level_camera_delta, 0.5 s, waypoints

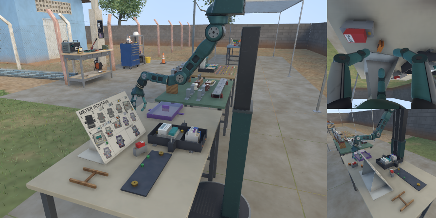R -194 538 1495, -7 91 -41, 77 -21 -60, 63, tips 0 -40 152, 35 20 152, -34 20 152. Base. Camera 646, 0 34 94, 100 0 0

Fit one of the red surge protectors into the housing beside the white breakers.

R500500500500500500499t500500499i500500500m500500500 B567500501
